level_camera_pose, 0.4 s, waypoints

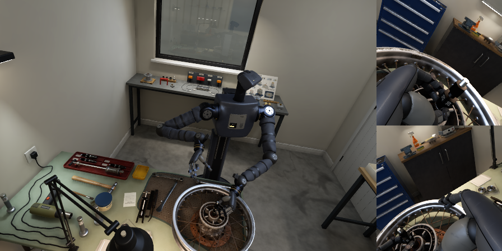R 172 854 843, 49 57 -66, -80 0 -60, 96, tips 15 -12 123, 24 105 124, 6 106 125, -10 40 66, -21 39 60. L 263 986 711, -88 40 -25, -29 -3 96, 17, tips 15 -31 124, 24 -64 125, 5 -63 124, -10 -42 56, -22 -41 51. Base. Camera 1157, 6 54 84, 99 -11 0
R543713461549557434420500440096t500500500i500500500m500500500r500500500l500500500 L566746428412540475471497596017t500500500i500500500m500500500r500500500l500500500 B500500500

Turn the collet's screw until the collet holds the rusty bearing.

Ri499500500 L566747428412540475471497596003t504469486i498515494m500515493l501501500
